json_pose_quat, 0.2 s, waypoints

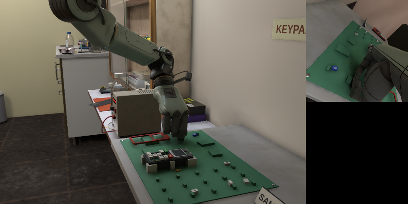R 531 238 1, 0 -3 -100, 15 -99 3, 0, tips 22 41 128, 25 68 130, 8 53 87, -13 48 77. Base. Camera 397 -592 342, 7 96 -26, 100 -8 -1
{"arm": {"position": [0.531, 0.238, 0.001], "rotation": [0.014, 0.997, 0.075, 0.001], "gripper": 0.000, "thumb": [0.022, 0.041, 0.128], "index": [0.025, 0.068, 0.130], "middle": [0.008, 0.053, 0.087], "ring": [-0.013, 0.048, 0.077]}, "base": [0.000, 0.000, 0.000]}

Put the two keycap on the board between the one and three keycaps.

{"arm": {"position": [0.531, 0.238, 0.005], "thumb": [0.022, 0.045, 0.128], "index": [0.025, 0.065, 0.129], "middle": [0.008, 0.053, 0.083], "ring": [-0.013, 0.048, 0.074]}}
